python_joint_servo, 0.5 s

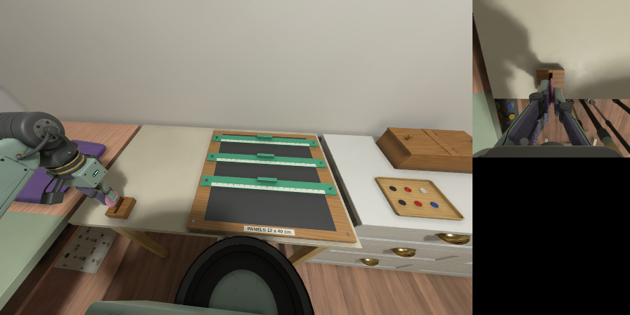R joints -119 99 77 110 -103 -99 7, 429 404 87, 0 0 -100, 0 -100 0, 6. Torso joints 585. Base. Head 5 48. Camera 234 7 513, 67 6 -74, 9 -100 0
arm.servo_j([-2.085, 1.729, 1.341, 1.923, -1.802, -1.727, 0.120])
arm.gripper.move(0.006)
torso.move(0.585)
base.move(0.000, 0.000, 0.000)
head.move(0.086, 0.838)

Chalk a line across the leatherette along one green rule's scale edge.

arm.servo_j([-1.918, 1.799, 1.315, 1.942, -1.881, -1.713, 0.231])
arm.gripper.move(0.007)
